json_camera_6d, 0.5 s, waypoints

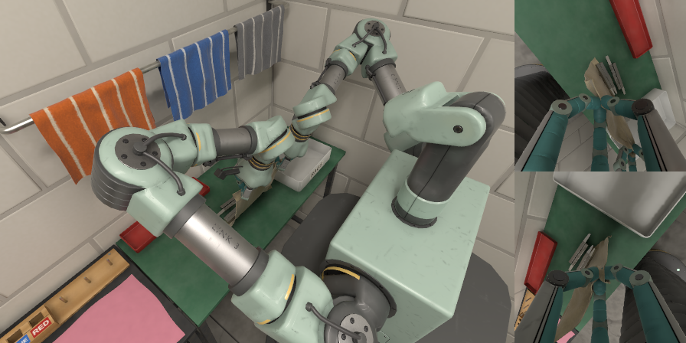R 70 -29 865, -26 48 84, 73 66 -15, 1, tips 0 -9 143, 8 4 143, -8 4 143. L -34 47 757, -26 49 83, -74 -66 15, 0, tips 0 9 143, 5 -3 142, -5 -3 141. Base. Camera 1625, -3 -70 -72
{"right": {"position": [0.070, -0.029, 0.865], "rotation": [0.625, -0.575, 0.527, 0.735, 0.662, -0.150], "gripper": 0.001, "thumb": [0.000, -0.009, 0.143], "index": [0.008, 0.004, 0.143], "middle": [-0.008, 0.004, 0.143]}, "left": {"position": [-0.034, 0.047, 0.757], "rotation": [-0.622, 0.572, -0.535, -0.737, -0.658, 0.153], "gripper": 0.000, "thumb": [0.000, 0.009, 0.143], "index": [0.005, -0.003, 0.142], "middle": [-0.005, -0.003, 0.141]}, "base": [0.000, 0.000, 0.000]}

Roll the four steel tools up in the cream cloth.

{"right": {"position": [0.070, -0.029, 0.864], "rotation": [0.626, -0.575, 0.527, 0.735, 0.661, -0.151], "gripper": 0.027, "thumb": [0.000, 0.014, 0.127], "index": [-0.022, -0.012, 0.116], "middle": [0.021, -0.012, 0.116]}, "left": {"position": [-0.034, 0.047, 0.756], "rotation": [-0.622, 0.572, -0.535, -0.737, -0.658, 0.153], "gripper": 0.027, "thumb": [0.000, -0.014, 0.127], "index": [-0.022, 0.012, 0.117], "middle": [0.021, 0.012, 0.117]}, "base": [0.000, 0.000, 0.000]}
